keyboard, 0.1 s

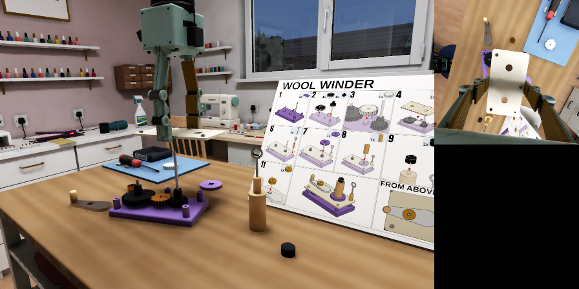R -87 98 618, -1 100 -2, 46 2 89, 99. Base. Camera 270, -1 22 98, 100 4 0

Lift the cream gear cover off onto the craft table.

> d13 f18 w17 e2 x4
